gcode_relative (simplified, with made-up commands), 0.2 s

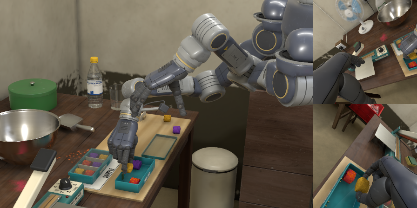R 504 -39 66, 0 0 -100, 22 98 0, 20, tips 15 22 124, 16 70 125, 7 45 63, -10 42 56, -22 42 51. L 402 136 325, 0 0 -100, -100 0 0, 96, tips 15 12 123, 21 -106 124, 4 -106 125, -13 -107 122, -28 -104 102. Camera 340 1257 793, 6 -93 -37, -100 -7 2

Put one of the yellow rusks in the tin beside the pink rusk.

T1 G91 G1 X0.0 Y-0.9 Z-15.2 A0.5 B-0.5 C-1.4 S4.7
